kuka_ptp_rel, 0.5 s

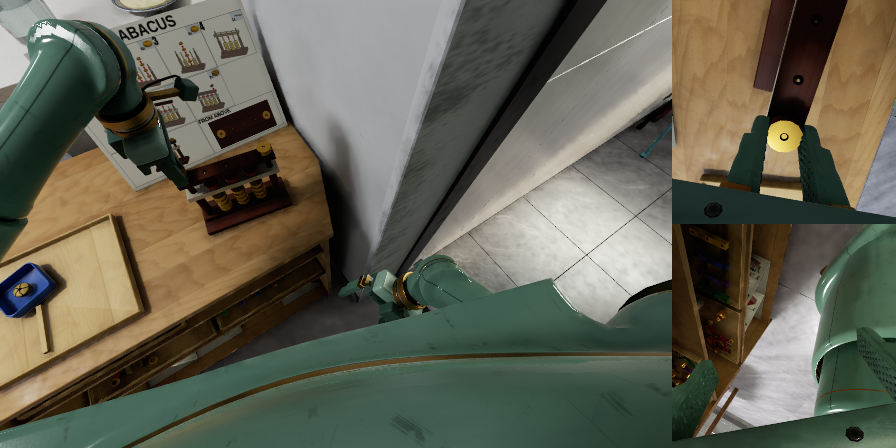R joints -15 29 -27 115 60 -70 85, 237 -107 677, 9 56 -82, -63 -61 -48, 110. L joints 63 30 -51 96 114 -141 -154, 509 181 913, 0 0 -100, -98 -20 0, 24. Torso joints 308. Camera 137 -16 1323, 44 -11 -89, -25 -97 0

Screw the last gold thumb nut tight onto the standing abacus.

R: PTP_REL {A1 -0.06, A2 0.00, A3 0.00, A4 0.03, A5 -0.06, A6 0.04, A7 -0.02}
L: PTP_REL {A1 -0.48, A2 -0.35, A3 0.85, A4 0.37, A5 0.54, A6 -1.66, A7 -10.08}
L: GRIP(0.0)
